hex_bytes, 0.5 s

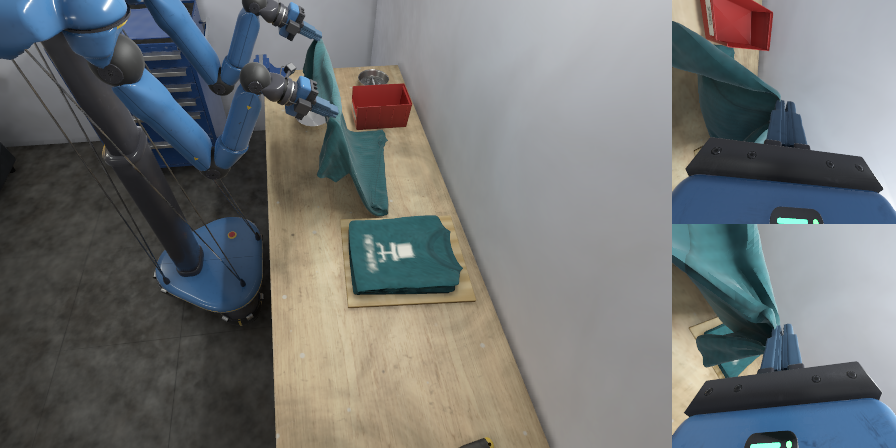R 9 659 853, 86 50 12, 50 -87 6, 3. L -44 660 1251, 86 50 12, 50 -86 6, 2. Base. Camera 1991, 2 81 58, 100 -3 0

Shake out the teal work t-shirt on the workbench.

786C4677C66F80A7FEF897E4C4878666E7FA7FFFFF800800800
